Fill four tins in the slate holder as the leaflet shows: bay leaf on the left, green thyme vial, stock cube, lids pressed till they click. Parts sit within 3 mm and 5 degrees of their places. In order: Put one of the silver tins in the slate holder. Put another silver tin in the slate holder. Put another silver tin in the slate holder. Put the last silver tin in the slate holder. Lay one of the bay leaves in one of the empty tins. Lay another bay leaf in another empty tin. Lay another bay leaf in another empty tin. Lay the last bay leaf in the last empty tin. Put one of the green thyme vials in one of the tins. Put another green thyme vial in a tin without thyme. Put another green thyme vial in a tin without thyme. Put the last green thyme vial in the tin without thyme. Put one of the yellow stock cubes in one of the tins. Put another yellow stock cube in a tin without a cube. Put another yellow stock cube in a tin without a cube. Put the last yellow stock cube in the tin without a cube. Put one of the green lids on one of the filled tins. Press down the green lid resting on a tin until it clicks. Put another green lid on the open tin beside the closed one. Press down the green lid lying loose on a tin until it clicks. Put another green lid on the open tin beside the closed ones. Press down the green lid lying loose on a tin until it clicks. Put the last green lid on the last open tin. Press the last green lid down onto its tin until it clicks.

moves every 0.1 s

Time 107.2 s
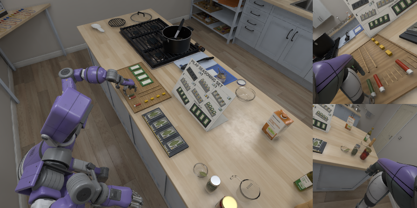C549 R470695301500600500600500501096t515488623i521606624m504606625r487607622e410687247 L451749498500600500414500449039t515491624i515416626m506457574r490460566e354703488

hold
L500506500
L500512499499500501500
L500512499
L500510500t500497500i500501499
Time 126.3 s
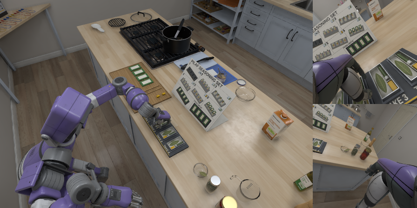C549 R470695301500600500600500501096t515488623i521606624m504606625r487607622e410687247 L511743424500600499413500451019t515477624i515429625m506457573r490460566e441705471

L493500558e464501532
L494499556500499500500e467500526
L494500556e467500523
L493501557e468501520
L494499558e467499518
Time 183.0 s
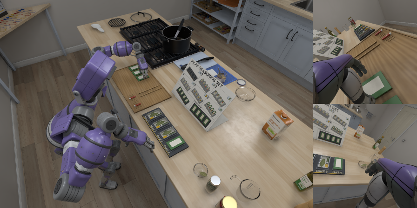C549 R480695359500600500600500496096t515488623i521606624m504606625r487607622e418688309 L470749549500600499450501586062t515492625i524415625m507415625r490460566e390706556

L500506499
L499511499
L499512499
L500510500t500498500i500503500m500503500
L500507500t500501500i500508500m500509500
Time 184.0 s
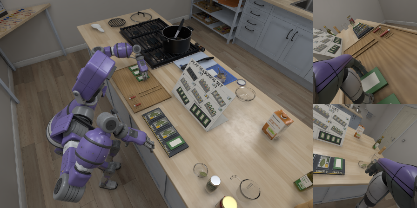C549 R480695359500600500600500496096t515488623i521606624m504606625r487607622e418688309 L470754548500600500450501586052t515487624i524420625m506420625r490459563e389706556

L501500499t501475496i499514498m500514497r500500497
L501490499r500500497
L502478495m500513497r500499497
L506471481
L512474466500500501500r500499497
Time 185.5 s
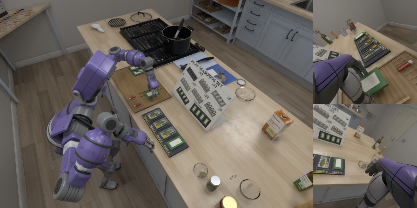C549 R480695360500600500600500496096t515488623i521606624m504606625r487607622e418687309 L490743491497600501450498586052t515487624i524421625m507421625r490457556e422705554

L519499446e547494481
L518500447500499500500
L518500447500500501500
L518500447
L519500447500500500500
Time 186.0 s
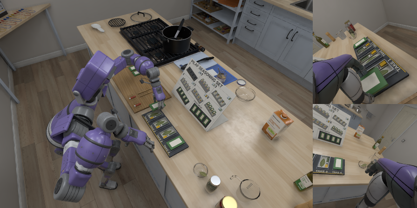C549 R480695360500600500600500496096t515488623i521606624m504606625r487607622e418688309 L501742463495600502450496586052t515487624i524421625m507421625r490457556e447703541

L519500446e540493463
L519500447500500500500
L518499448501500500500t503474495
L518500447
L519500448500499500500
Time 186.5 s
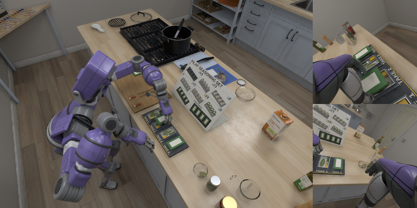C549 R480695359500600500600500496096t515488623i521606624m504606625r487607622e418688309 L512742431494600503450494586051t516487624i524421625m507421625r490457556e467700519

L518501449e523496452
L517502453500500500500e518496454
L513504466
L508506478
L504505491
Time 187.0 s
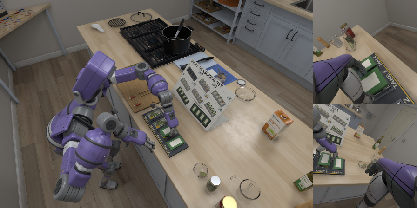C549 R480695359500600500600500496096t515488623i521606624m504606625r487607622e418688309 L518744413493600504450493586051t516487624i524421625m507421625r490457556e476700499

L502501498
hold
hold
L500505500501501500500
L501510500501502501500
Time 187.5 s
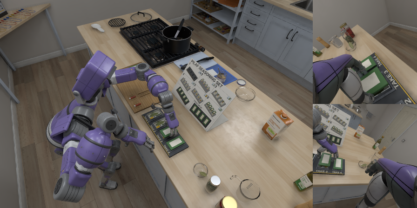C549 R480695359500600500600500496096t515488623i521606624m504606625r487607622e418688309 L519745412494600504450494586051t516487624i524421625m507421625r490457556e476700498

L501511500t501474495
L500508501
L497504501
L494501502500500499500
L494503502498500496500
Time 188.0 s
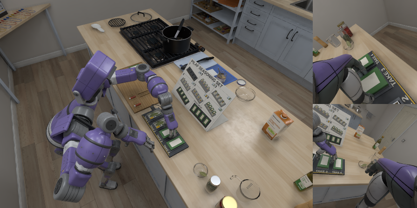C549 R480695359500600500600500496096t515488623i521606624m504606625r487607622e418688309 L517749413494600504451494587051t515487624i524421625m507421625r490457556e476702498

L497504502496500493500
L500503501
L501501500t501481497i499510499m499510498
Lt500493500i500503500m500503500
Lt500501500i500499500m500499500
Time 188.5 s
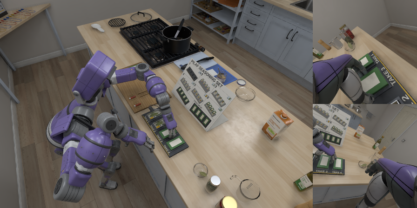C549 R480695359500600500600500496096t515488623i521606624m504606625r487607622e418688309 L518750413499600501451499587053t515488624i524420625m506420625r490457556e475703502

Lt500501500i500499500m500499500
Lt500501500i500498500m500498500
Lt500501500i500498500m500498500
Lt500504500i500495500m500495500r500501501
Lt500503500i500496500m500496500r500501505
Lr500501505
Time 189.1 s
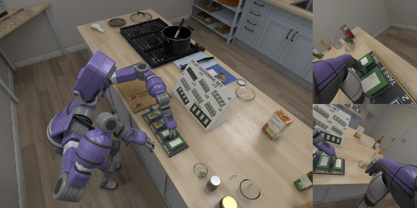C549 R480695359500600500600500496096t515488623i521606624m504606625r487607622e418688309 L518750413499600501451499587063t515493624i524415625m506415625r490458558e475703502

Lr500501506
Lt500499500r500501505
L500497500r500501504
L500493500t500497500i500503500m500503500
L500492500499499499500t500492500i500508500m500508500r500500501
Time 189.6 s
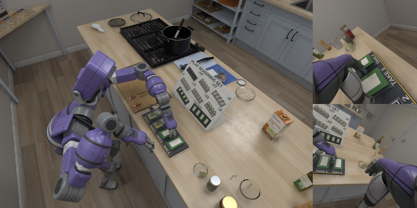C549 R480695359500600500600500496096t515488623i521606624m504606625r487607622e418688309 L518748413499600501451499587062t515492624i524415625m506415625r490460565e475703502

L500495500499498499500t500488500i500512500m500512500
L500497500t500489500i500512500m500512500
Lt500491500i500505500m500505500
Lt500497500i500504500m500504500
Lt500497500m500502500
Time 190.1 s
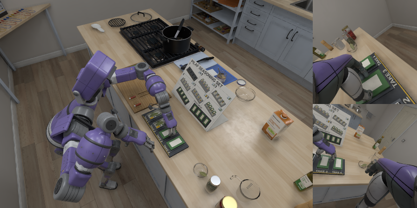C549 R480695359500600500600500496096t515488623i521606624m504606625r487607622e418688309 L518747413500600500449500586034t515478625i524428625m506428625r490460566e475702502

L500501500t500495499i500504499m500504499
L500502500t500498500i500502500m500501500
L500504500i500499500
L500506500t500502500
L500509500t500501500i500499500m500499500e500500500
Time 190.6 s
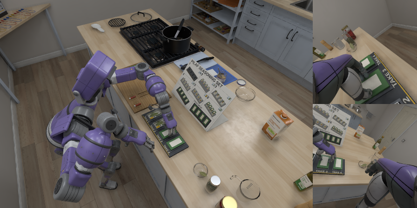C549 R480695359500600500600500496096t515488623i521606624m504606625r487607622e418688309 L518748413500600500449500586030t515475624i524431625m506431625r490460566e475703502

L500512500
L500515501501500501500
L500516501
Li500498501
Lm500498501
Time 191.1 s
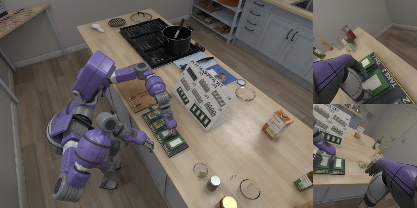C549 R480695360500600500600500496096t515488623i521606624m504606625r487607622e418688309 L518748413500600500449500586030t515476624i523431625m506431625r490460566e475702502

hold
L500514501t500500501
L500506501
L500498503t500504501i501493501m500495501
L498491509t501512500i501487500m500488500
L494487518t500516500i500481500m500482500
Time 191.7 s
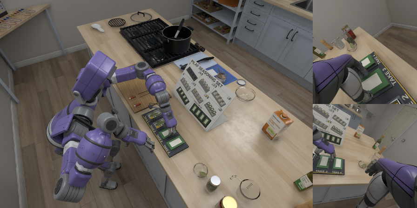C549 R480695359500600500600500496096t515488623i521606624m504606625r487607622e418688309 L517747414500600501449499586041t515481625i524424626m506425626r490460566e475701503

L487489533i500489499m500489499
L483494546t500506500i500497500m500496500
L482498552m500501500e475500548
L481500554e471500547
L480500554e466502547
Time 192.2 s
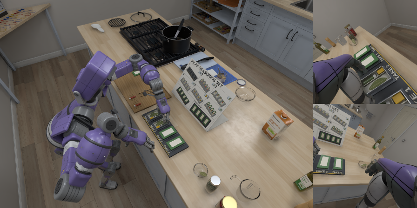C549 R480695359500600500600500496096t515488623i521606624m504606625r487607622e418688309 L508744440500600500449500586063t515492625i524415626m506414625r490460566e464701525

L481499553e463504544
L481500554e461504539
L480500555500500501500e457504537
L480500555e454503534
L480501554
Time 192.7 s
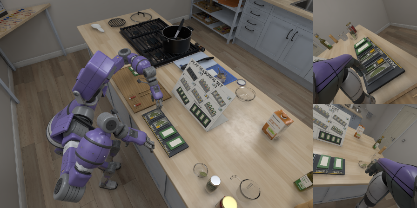C549 R480695360500600500600500496096t515488623i521606624m504606625r487607622e418688309 L497743468500600500449501586063t515492625i524415626m506414625r490460566e442703545

L481500553
L481500553
L480500555
L481500554
L481500553
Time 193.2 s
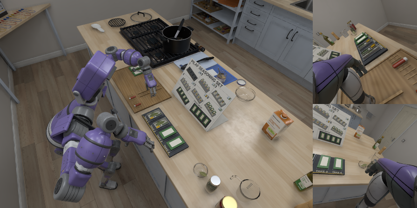C549 R480695360500600500600500496096t515488623i521606624m504606625r487607622e418688309 L486744496500600500449501586063t515492625i524415626m506414625r490460566e416705555

L482500553
L481500554
L480501554
L481500553e470503500
L481500554500500500500e474504499
